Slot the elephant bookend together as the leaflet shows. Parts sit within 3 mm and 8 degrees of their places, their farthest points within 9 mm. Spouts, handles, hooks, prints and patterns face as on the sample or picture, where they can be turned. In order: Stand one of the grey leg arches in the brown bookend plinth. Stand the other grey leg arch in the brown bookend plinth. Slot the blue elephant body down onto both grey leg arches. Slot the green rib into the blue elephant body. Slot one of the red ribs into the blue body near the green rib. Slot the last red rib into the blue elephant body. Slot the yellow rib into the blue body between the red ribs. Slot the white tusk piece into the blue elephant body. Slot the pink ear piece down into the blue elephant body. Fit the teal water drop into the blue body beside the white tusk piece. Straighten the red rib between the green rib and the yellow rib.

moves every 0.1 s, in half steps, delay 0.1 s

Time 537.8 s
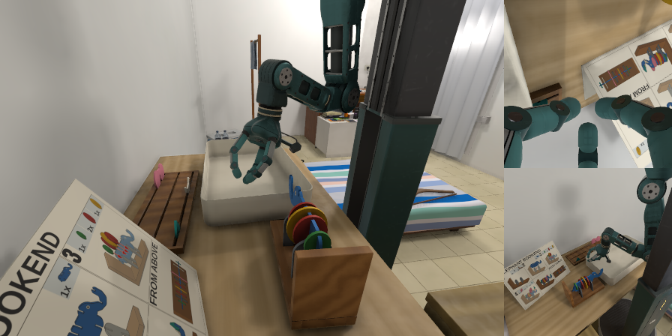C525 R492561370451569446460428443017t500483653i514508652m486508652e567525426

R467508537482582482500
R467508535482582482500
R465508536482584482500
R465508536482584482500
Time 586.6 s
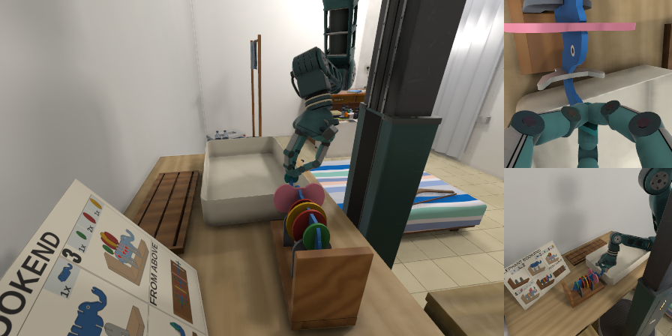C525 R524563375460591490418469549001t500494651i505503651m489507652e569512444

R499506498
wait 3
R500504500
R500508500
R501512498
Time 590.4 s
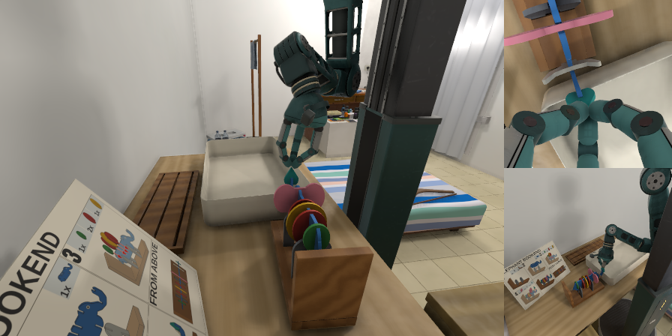C525 R523555376486599498430491571001t500492653i508505654m492504654e567516430

R494500506502534466500t500506497i494496496m507496496
R497502503503526474500
R498506501501518483500
R499512502501508491500t500505498
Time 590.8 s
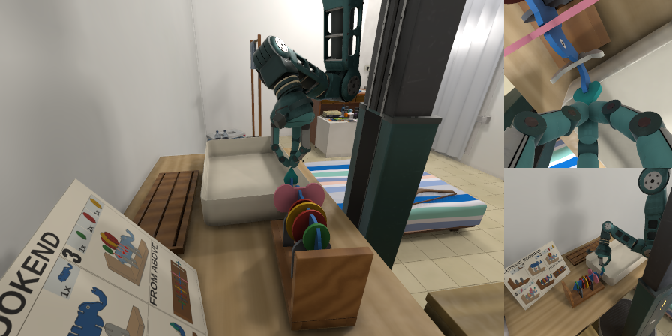C525 R523556376507600500446503584000t500493653i507504653m493504653e564517424

R501516502
R502518499500500500500
R502518499t500507496i491495495m509495495
R500512500
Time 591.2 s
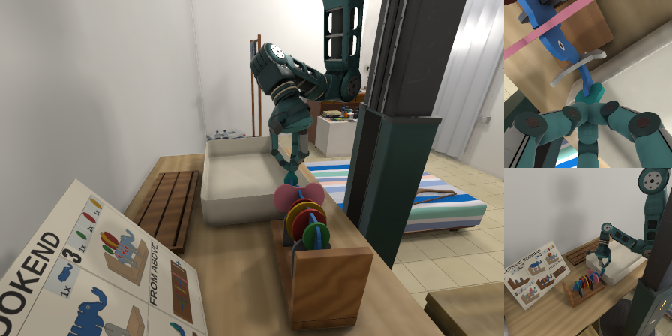C525 R523559376507600500446504584000t500493653i505503651m493504653e564517424

hold
R500502500t500506498
R500496500
R500496500t500506497
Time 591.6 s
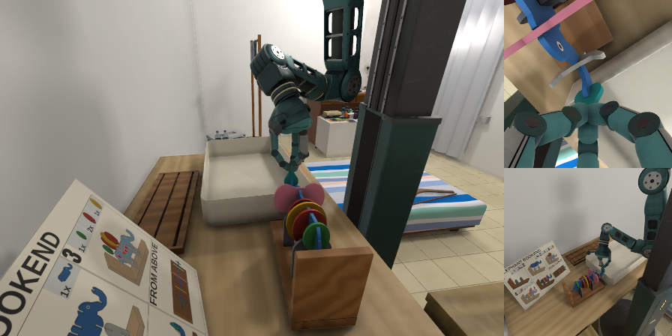C525 R523558377507600500446504584000t500494653i504503651m493504653e564517424

R500498500
hold
hold
R499492498
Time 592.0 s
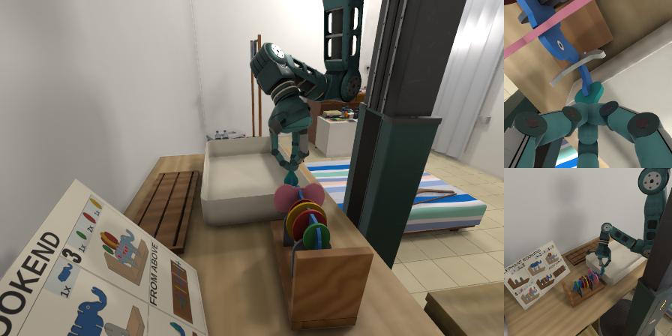C525 R523558377507600501446503584000t500494653i505503652m493504653e564517424

R499484496
R500484487500504500500t500507497m510494494
R503488474501510502500t500508496i492495495m511494493
R502494453501518504500t500509496i490494495m512493493
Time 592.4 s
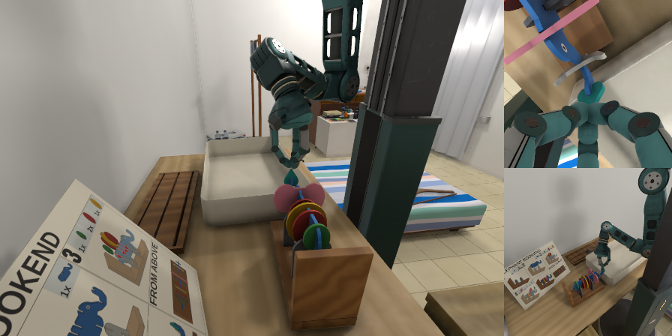C525 R523555372506600501450503587000t500493653i506503652m493504653e562517424

R503498434501524504500t500510495i489494494m513492492
R505502419501528502500t500511494i488493492m514492491
R505504415499530504500t500512493i487492491m515491490
R505504413499532504500t500506497i494496497m507496496
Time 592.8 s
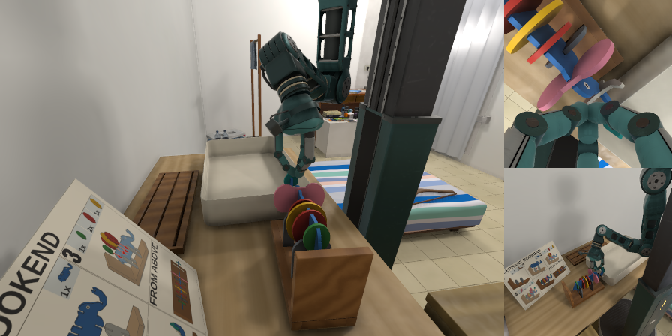C525 R524555358504600501467500594000t500493653i506503652m493504653e556518422

R505504415499530504500t500504498i496498498m505497497
R506504419497528505500
R504506425497528505500
R503508443499522502500i496498497
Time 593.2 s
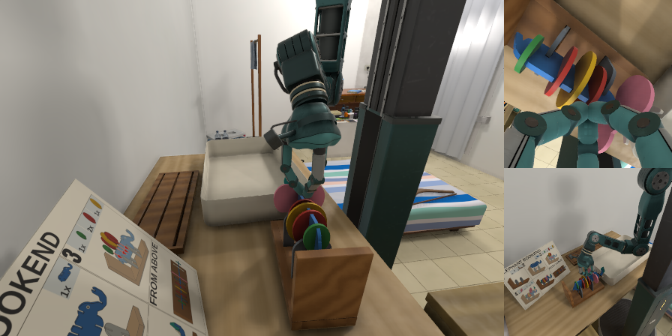C525 R525557339501600500490500599000t500493653i506504653m493504653e549519414

R502508460498514501500t500504497
R502512480
R500518494500502500500
R502520499t500504498
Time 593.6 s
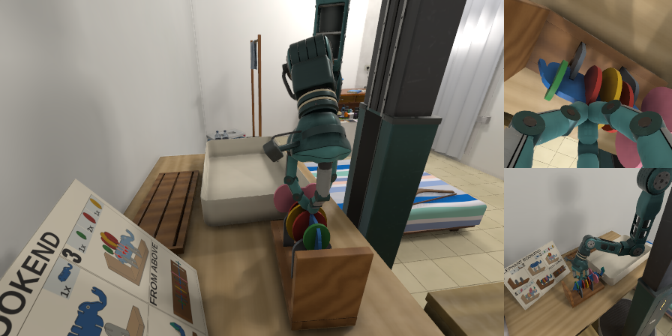C525 R525559334501600500494500600000t500492653i507504652m493504653e548519411

R501520498
R501522496t500512494i487492492m515491490
R501524498t500521487i476486482m525486480
R502522499t500521487i474485480m527484478
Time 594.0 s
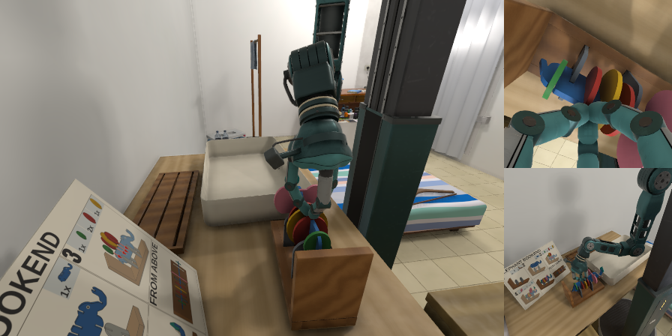C525 R525561333500600499495501600000t500494651i507504652m493504653e548518410

R500520500t500522487i473485479m528484478
R499508498t500523486i472484478m528484477
R499494496t500524486i471483477m529483476
R499480496
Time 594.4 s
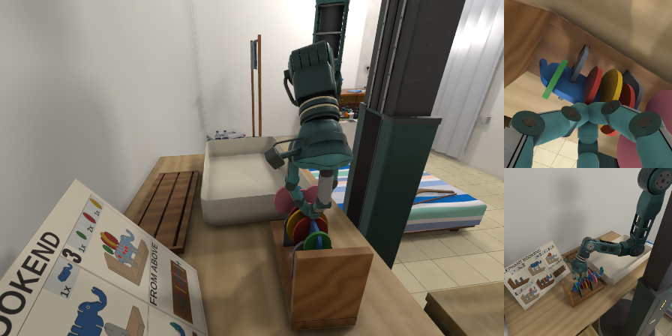C525 R525560333500600500495500600000t500493652i506503652m494503652e548519410

R498470499t500524485i472484477
R499476502
hold
R501498502
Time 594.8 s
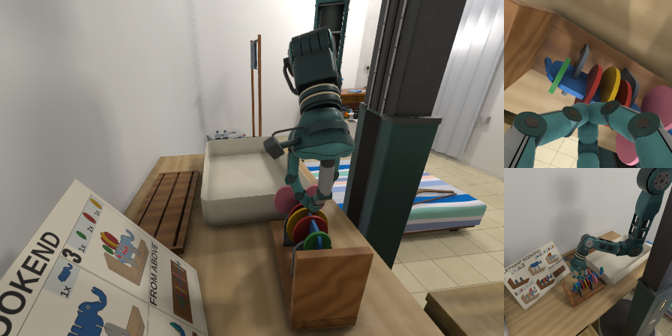C525 R525556333500600500494500600000t500494652i505503652m494503652e547518408

hold
R499500498t500523485i473484477m528484476
R500488500t500512491i483490486m517490485
R501474502t500488499i506503497m495503497
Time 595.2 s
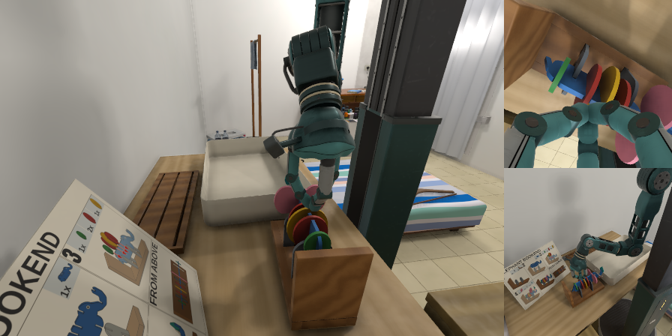C525 R525555332501600500494500600000t500494652i506503652m494503652e547518408

R501456504t500478501i520512501m480511500
R504442507t500474501i523513502m478513501
R510432518t500481501i520512503m480511503
R518432530
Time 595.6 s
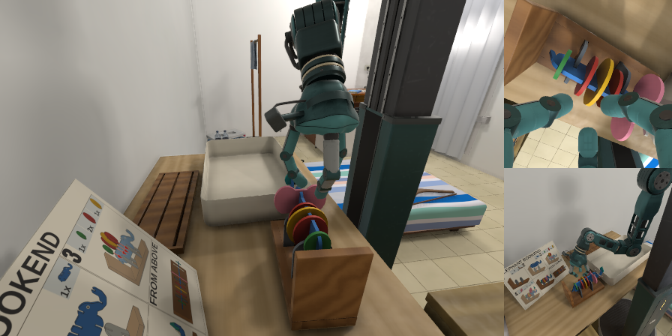C525 R526543334500600500494500600043t500469652i525515653m475514652e546518406

R520440538
R521452540i501500500m499501500
R518464532
R513476523
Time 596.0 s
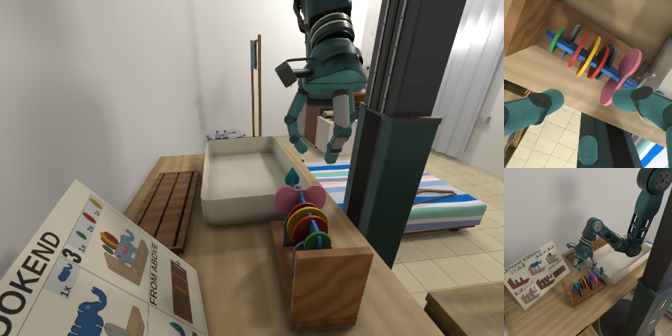C525 R530532342500600499494501600051t500466652i529517653m471517653e547518407

R505488511
hold
hold
hold
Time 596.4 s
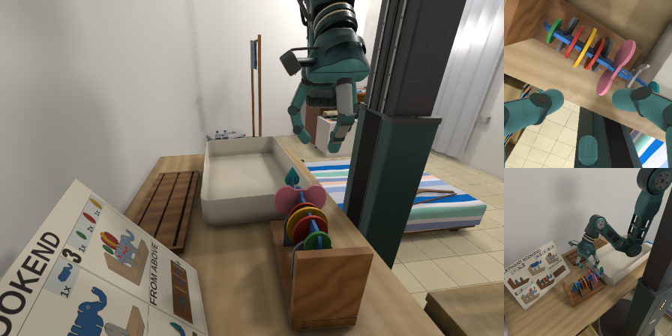C525 R531531343501600500494500600050t500466652i529517653m471517653e547518406

hold
hold
hold
hold
